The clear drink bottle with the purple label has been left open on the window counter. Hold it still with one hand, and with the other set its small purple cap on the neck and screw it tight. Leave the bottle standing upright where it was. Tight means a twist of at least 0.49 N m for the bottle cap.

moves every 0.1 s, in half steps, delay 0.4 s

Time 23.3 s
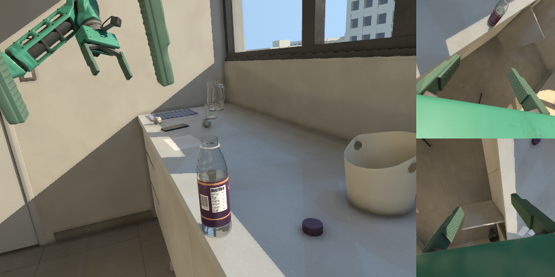C517 R478507305507598517592487537104e388484285 L432508455538580454447479418104e344503430

hold
B502497503
B506488511
B513475523
B520462534
B525453542
B529447548
B531444551
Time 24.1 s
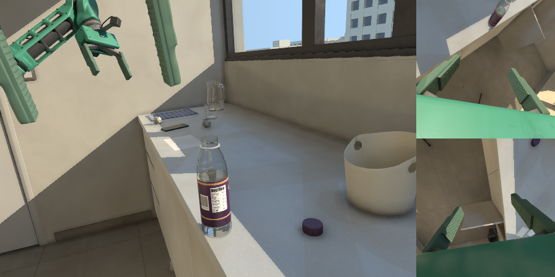C517 R480507307506598517591487539104e390484285 L431508455539580455449479417104e344503429

B531443552
B529446549
B526453544
B522461537
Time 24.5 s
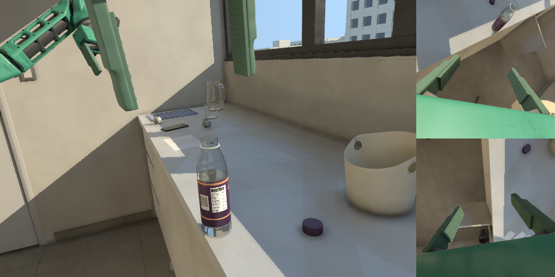C517 R497507311505598517587487548104e410484280 L432508453544580459458478412104e348503419

B515472526
B507485514
hold
hold
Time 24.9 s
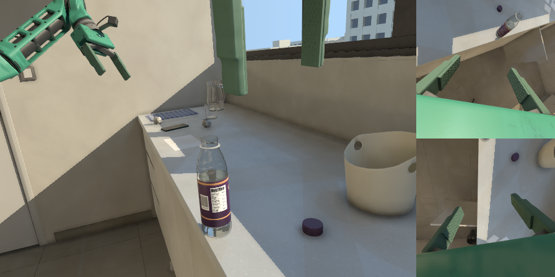C517 R520507321502598518578487561104e436484277 L434508452550580467472478407104e355503406

hold
hold
hold
hold
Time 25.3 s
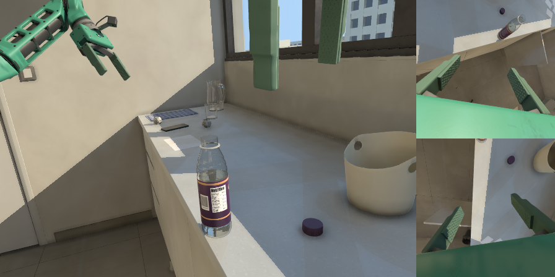C517 R525507324501598518576487564104e445484277 L434508452551580468475478406104e358503402

R503512508501508498462 L506510490504494506500
R506526517503518497500 L513524477507488514500
R511548532506532496500 L524546460514480523500
R515560543509542493500 L532560448523472529500
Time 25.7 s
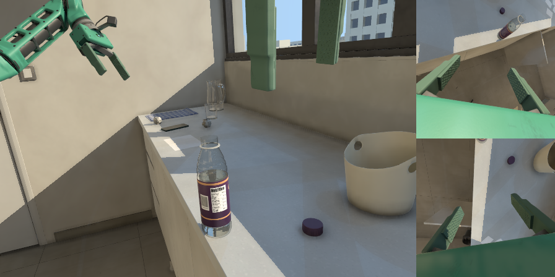C517 R524507324501598518576487564104e445484277 L434508452551580468475479406104e358503402

R520580558513554490500 L544574434532462528500
R522592565515562489500 L550582423540456524500
R524602570519566490500 L557588417544454513500
R525602572523568490500 L562584415549456500500
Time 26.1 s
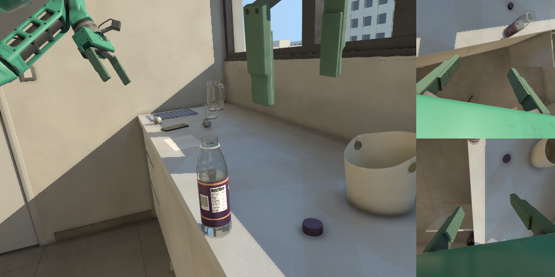C517 R525511327505598519582485555100e445489278 L436512449546585475483481403104e359506398

R525600572527568491500 L566582415549460485500
R524602574530568490500 L567578413546466471500
R524600574533566492500 L572574412541476456500
R524600574535564493500e477570510 L575570409537484446500e448554447
